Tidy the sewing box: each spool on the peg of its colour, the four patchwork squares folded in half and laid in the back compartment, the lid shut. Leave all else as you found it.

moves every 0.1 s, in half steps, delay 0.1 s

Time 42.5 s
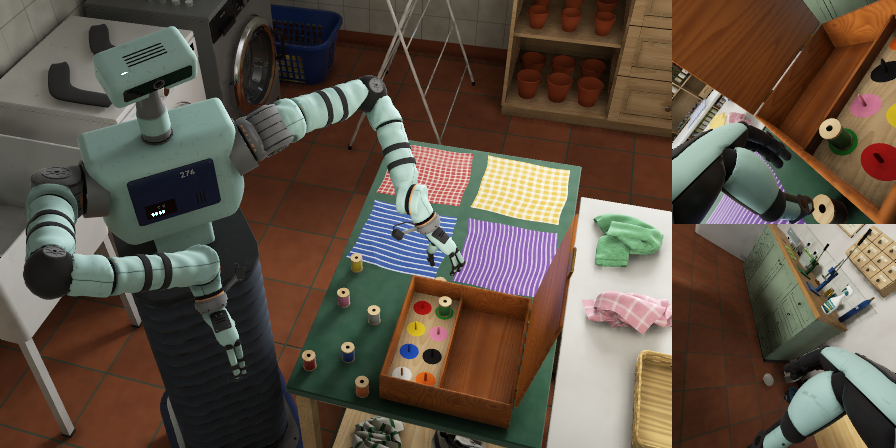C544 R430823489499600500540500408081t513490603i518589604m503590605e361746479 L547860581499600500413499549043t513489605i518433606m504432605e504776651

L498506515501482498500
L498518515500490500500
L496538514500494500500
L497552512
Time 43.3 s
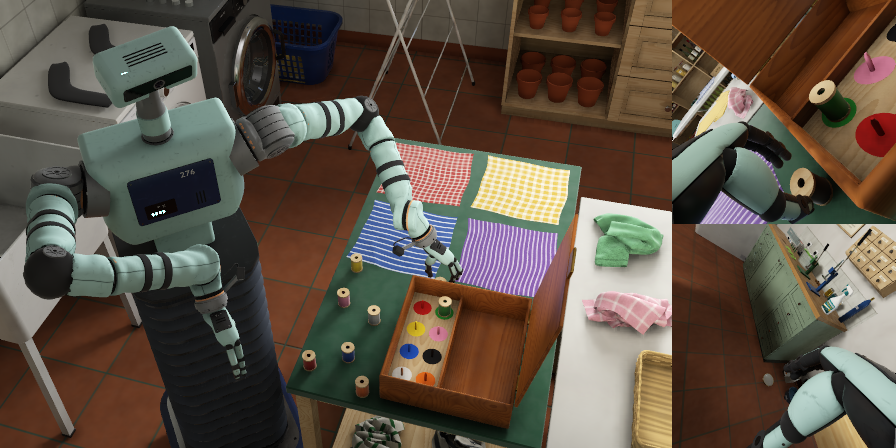C544 R430823489499600500540500408081t513490603i518589604m503590605e361746479 L547876585500600501407499538043t513489605i518433606m504432605e499792651

L497522501
L497514501
hold
L497498501
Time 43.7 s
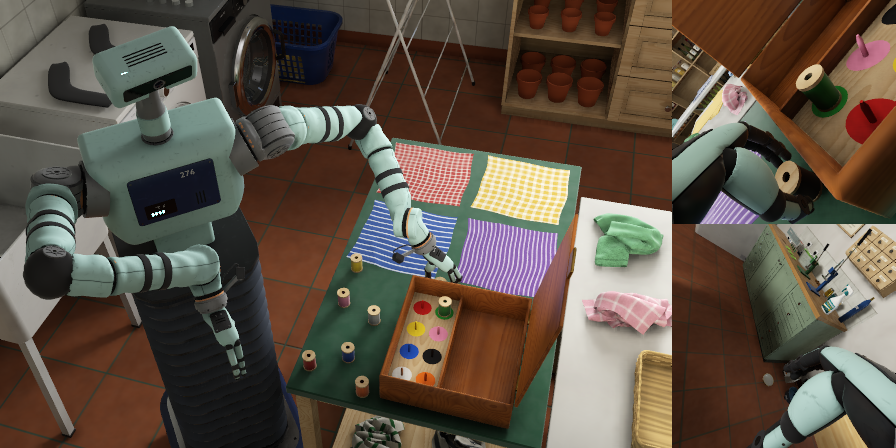C544 R430823489499600500540500408081t513490603i518589604m503590605e361746479 L547881585500600501407500538043t513489605i518433606m504432605e497797650

Le503496499
hold
hold
Lt500497500i500503500m500502500
Lt500495500i500505500m500505500
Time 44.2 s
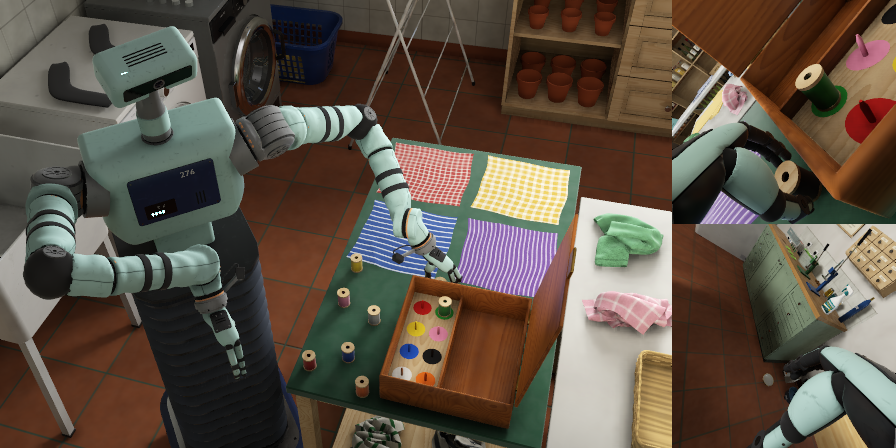C544 R430823489499600500540500408081t513490603i518589604m503590605e361746479 L547881585500600501407500538043t513489605i518433606m504432605e498797650

Li500505500
Lt500495500i500506500m500505500
Lt500496500i500506500m500505500
Lt500496500i500506500
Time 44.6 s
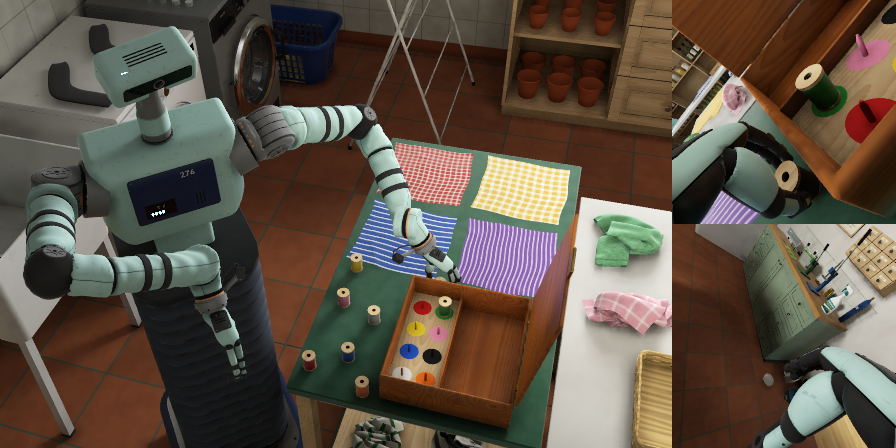C544 R430823489499600500540500408081t513490603i518589604m503590605e361746479 L547881585500600501407500538032t513484605i518439606m504438605e498797650

Lt500496500i500507500m500505500
Lt500495500i500507499m500504500
Lt500501500i500501499m500505500
Lt500496499i500504499m499500500
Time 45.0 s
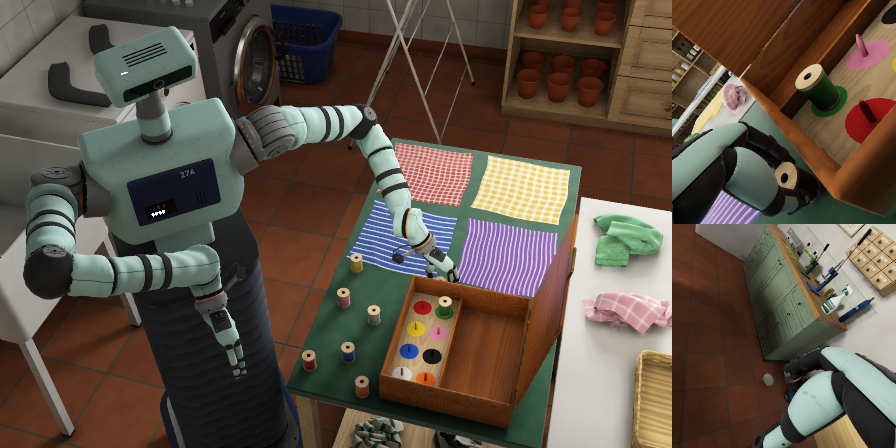C544 R430823489499600500540500408081t513490603i518589604m503590605e361746479 L547881585500600501407500538026t513482605i518445606m504443605e498797650

Lt500490498i499507498m500501499
Lt501484497i499510498m500502499
Lt501484496i499510497m500504498
Li499511497
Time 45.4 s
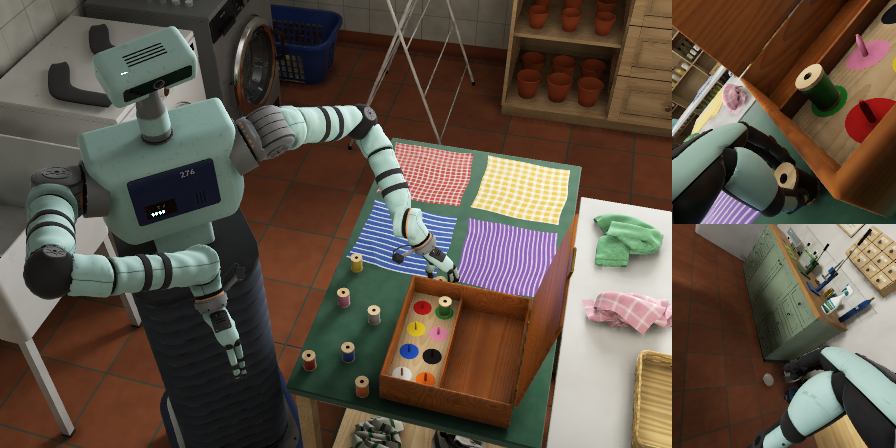C544 R430823489499600500540500408081t513490603i518589604m503590605e361746479 L547881585500600501407500538024t513481605i518445606m503443605e498797650

Lm500505499
hold
Li500511497
L497492501
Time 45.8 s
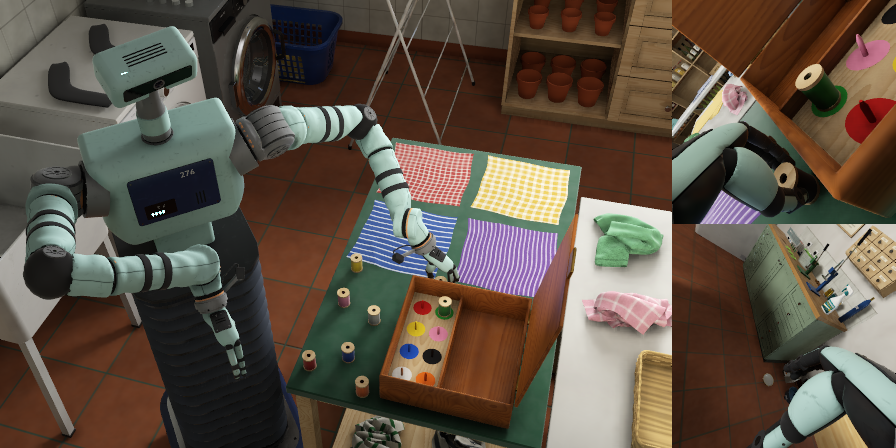C544 R430823489499600500540500408081t513490603i518589604m503590605e361746479 L547881585500600501407500538023t513480604i517445606m503443605e498797650

L499474502t501487497i500510497m501504498
L499454502t501488497i499509497
L497442501
L497436501t501489498i499508498m500503499
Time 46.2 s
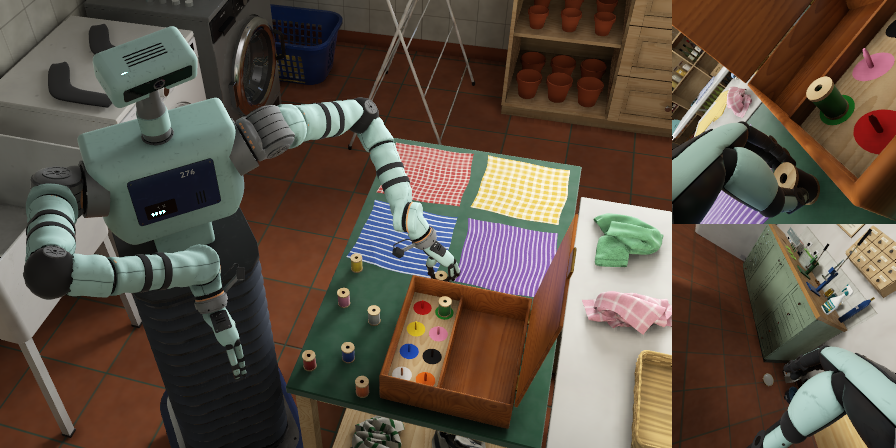C544 R430823489499600500540500408081t513490603i518589604m503590605e361746479 L547875585500600501407500538024t513481604i518446606m504443605e498793651

L497428498e514438508
L496424495e517430503
L496434491500504500500
L495450485500508500500
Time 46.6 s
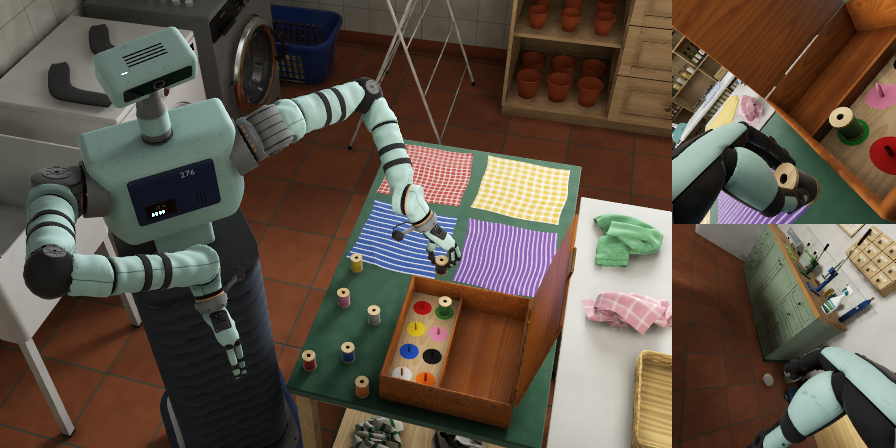C544 R430823489499600500540500408081t513490603i518589604m503590605e361746479 L547859584500600501408500538024t513481605i518446606m503443605e501779653

L493472477500516500500
L492488467500524500500
L490494454500528500500
L486494445500530500500
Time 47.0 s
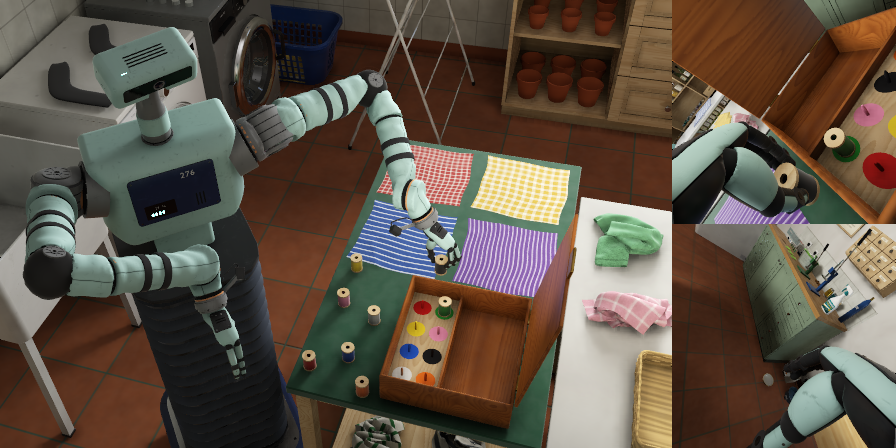C544 R430823489499600500540500408081t513490603i518589604m503590605e361746479 L546855578500600501414500551024t513481605i518446606m503443605e504773651

L484494437497530501500
L484496430497530501500
L484494425500532500500
L483492423500532500500
